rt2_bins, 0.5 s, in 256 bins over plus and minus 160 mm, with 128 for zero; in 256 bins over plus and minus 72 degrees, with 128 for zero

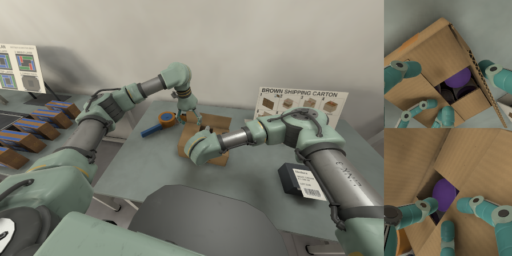R 514 52 114, 77 -1 -64, -64 1 -77, 27, tips 0 -22 147, 19 10 146, -18 10 146. L 575 142 162, 11 -17 -98, 99 1 11, 76, tips 0 48 147, 39 -22 146, -39 -22 146. Base. Head 14 45. Camera 103 22 591, 68 17 -71, 25 -97 0

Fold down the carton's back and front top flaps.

0 128 128 128 128 128 128 187 128 128 128 128 129 129 127 129 128 104 133 111 124 146 124 212 128 113 124 111 138 123 145 138 123 128 128 128 128 128
